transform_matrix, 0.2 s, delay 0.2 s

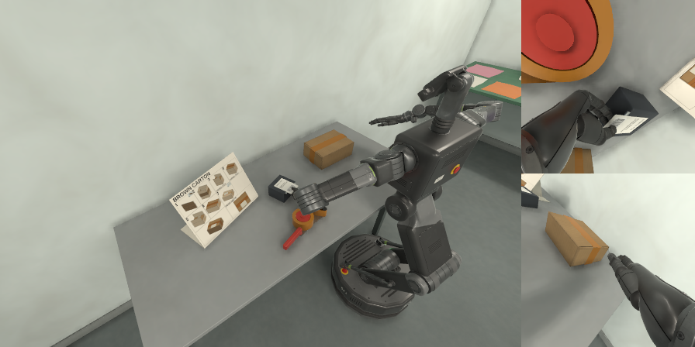R 429 -355 930, 15 26 -95, 82 50 26, 29, tips 55 104 74, 27 143 96, 4 153 102, -18 145 97, -41 125 83. L 380 389 875, 100 3 0, 0 0 100, 8, tips 15 -36 124, 21 -58 125, 4 -59 125, -13 -58 121, -28 -58 109. Base. Camera -394 950 1876, 67 -32 -67, -50 -86 -8
right matrix: -0.548 0.823 0.147 0.429 0.825 0.503 0.259 -0.355 0.139 0.263 -0.955 0.930; gripper: 0.029; thumb: 0.055 0.104 0.074; index: 0.027 0.143 0.096; middle: 0.004 0.153 0.102; ring: -0.018 0.145 0.097; little: -0.041 0.125 0.083
left matrix: -0.033 0.001 0.999 0.380 0.999 -0.001 0.033 0.389 0.001 1.000 -0.001 0.875; gripper: 0.008; thumb: 0.015 -0.036 0.124; index: 0.021 -0.058 0.125; middle: 0.004 -0.059 0.125; ring: -0.013 -0.058 0.121; little: -0.028 -0.058 0.109
base: 0.000 0.000 0.000

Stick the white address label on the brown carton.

right matrix: -0.548 0.823 0.148 0.429 0.825 0.503 0.258 -0.355 0.138 0.264 -0.955 0.930; ring: -0.018 0.144 0.098
left gripper: 0.000; thumb: 0.015 -0.043 0.124; index: 0.021 -0.051 0.125; middle: 0.004 -0.052 0.125; ring: -0.013 -0.051 0.121; little: -0.027 -0.052 0.109
base: 0.000 0.000 -0.001
